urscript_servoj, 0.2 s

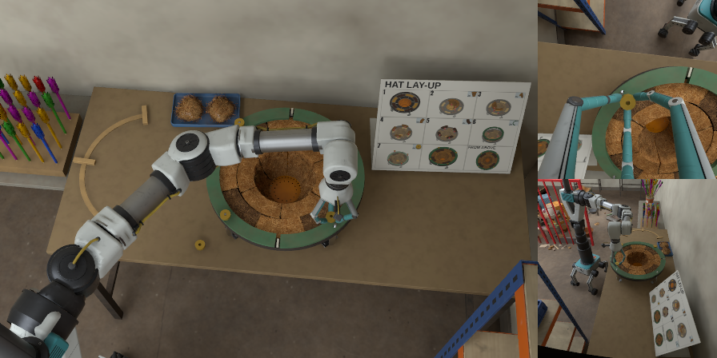R joints 108 98 62 60 -81 -101 -154, -375 -692 179, 1 1 -100, 100 -5 1, 23, tips 0 -18 199, 17 9 199, -15 9 199. Torso joints 310. Base. Camera -591 15 1748, 23 -41 -88, -89 -46 -2
servoj([1.8853, 1.7043, 1.0887, 1.0538, -1.4192, -1.7634, -2.6840])
rq_move(221)
set_thumb([0.000, -0.018, 0.199])
set_index([0.017, 0.009, 0.199])
set_middle([-0.015, 0.009, 0.199])
set_torso([0.310])
set_base([0.000, 0.000, 0.0000])

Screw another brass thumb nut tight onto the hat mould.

servoj([1.8716, 1.7298, 1.0821, 1.0098, -1.3972, -1.7640, -2.7604])
rq_move(243)
set_thumb([0.000, -0.009, 0.196])
set_index([0.002, 0.001, 0.194])
set_middle([-0.002, 0.001, 0.194])
set_base([0.000, 0.000, -0.0001])
